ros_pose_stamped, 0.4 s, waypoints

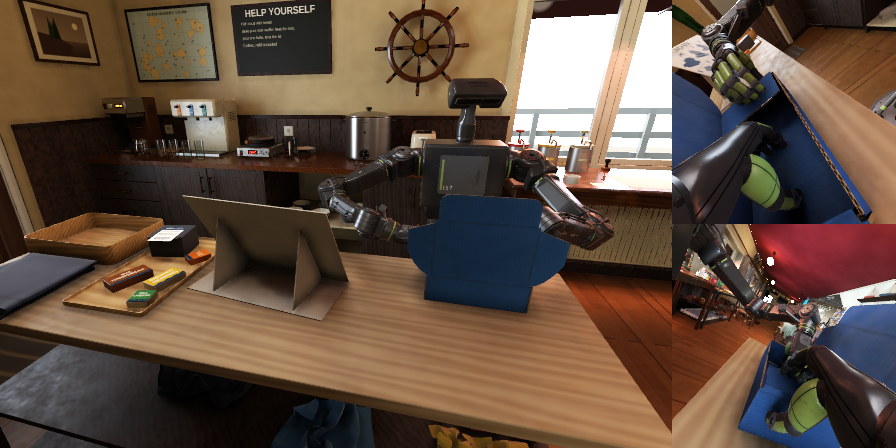R 451 -83 71, -14 54 -83, 10 84 53, 57, tips 15 11 124, 21 81 125, 4 85 126, -13 83 121, -27 84 109. L 485 62 17, 1 1 -100, 0 100 1, 67, tips 15 -8 125, 21 -86 125, 4 -94 124, -12 -90 122, -28 -92 108. Base. Camera 1386 -122 518, -90 -25 -36, -26 97 -1
right_pose: {position: {x: 0.4515, y: -0.0831, z: 0.0712}, orientation: {x: -0.028, y: -0.956, z: -0.279, w: 0.083}}
right_gripper: {position: 0.0573}
right_thumb: {thumb_x: 0.0152, thumb_y: 0.0105, thumb_z: 0.1241}
right_index: {index_x: 0.0211, index_y: 0.0810, index_z: 0.1255}
right_middle: {middle_x: 0.0039, middle_y: 0.0846, middle_z: 0.1260}
right_ring: {ring_x: -0.0128, ring_y: 0.0825, ring_z: 0.1214}
right_little: {little_x: -0.0274, little_y: 0.0836, little_z: 0.1094}
left_pose: {position: {x: 0.4854, y: 0.0617, z: 0.0170}, orientation: {x: 0.000, y: 1.000, z: 0.003, w: 0.003}}
left_gripper: {position: 0.0670}
left_thumb: {thumb_x: 0.0149, thumb_y: -0.0082, thumb_z: 0.1246}
left_index: {index_x: 0.0211, index_y: -0.0865, index_z: 0.1250}
left_middle: {middle_x: 0.0039, middle_y: -0.0940, middle_z: 0.1245}
left_ring: {ring_x: -0.0121, ring_y: -0.0895, ring_z: 0.1220}
left_little: {little_x: -0.0278, little_y: -0.0917, little_z: 0.1083}
base: {forward: 0.0000, left: 0.0000, turn_left: 0.000}

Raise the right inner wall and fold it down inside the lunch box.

right_pose: {position: {x: 0.4587, y: -0.0857, z: 0.0580}, orientation: {x: -0.030, y: -0.966, z: -0.231, w: 0.108}}
right_gripper: {position: 0.0515}
right_thumb: {thumb_x: 0.0153, thumb_y: 0.0133, thumb_z: 0.1242}
right_index: {index_x: 0.0211, index_y: 0.0740, index_z: 0.1255}
right_middle: {middle_x: 0.0038, middle_y: 0.0831, middle_z: 0.1257}
right_ring: {ring_x: -0.0128, ring_y: 0.0817, ring_z: 0.1214}
right_little: {little_x: -0.0274, little_y: 0.0779, little_z: 0.1094}
left_pose: {position: {x: 0.4840, y: 0.0657, z: 0.0022}, orientation: {x: -0.001, y: 1.000, z: 0.021, w: -0.001}}
left_gripper: {position: 0.0693}
left_thumb: {thumb_x: 0.0150, thumb_y: -0.0054, thumb_z: 0.1247}
left_index: {index_x: 0.0212, index_y: -0.0879, index_z: 0.1256}
left_middle: {middle_x: 0.0038, middle_y: -0.0910, middle_z: 0.1250}
left_ring: {ring_x: -0.0120, ring_y: -0.0897, ring_z: 0.1220}
left_little: {little_x: -0.0272, little_y: -0.0919, little_z: 0.1079}
base: {forward: 0.0002, left: -0.0001, turn_left: 0.000}
